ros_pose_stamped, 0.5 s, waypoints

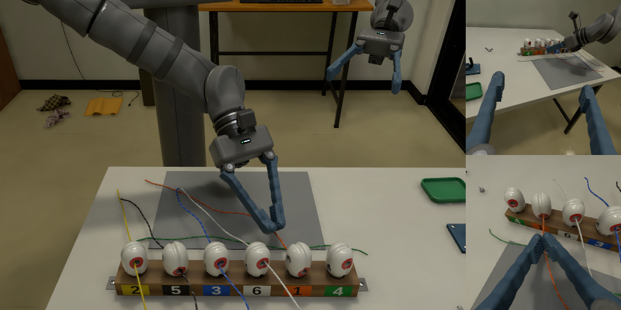R 701 37 57, 77 15 -62, 19 -98 0, 0. L 444 334 161, 68 -68 -27, -71 -71 0, 124. Camera 1130 -154 520, -79 23 -57, 28 96 0
right_pose: {position: {x: 0.7006, y: 0.0372, z: 0.0574}, orientation: {x: -0.895, y: -0.086, z: -0.435, w: 0.040}}
right_gripper: {position: 0.0000}
left_pose: {position: {x: 0.4442, y: 0.3342, z: 0.1609}, orientation: {x: 0.737, y: -0.305, z: 0.558, w: 0.230}}
left_gripper: {position: 0.1240}

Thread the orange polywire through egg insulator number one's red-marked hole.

right_pose: {position: {x: 0.7370, y: 0.0414, z: 0.0585}, orientation: {x: -0.895, y: -0.086, z: -0.436, w: 0.040}}
left_pose: {position: {x: 0.4442, y: 0.3341, z: 0.1604}, orientation: {x: 0.737, y: -0.306, z: 0.558, w: 0.230}}
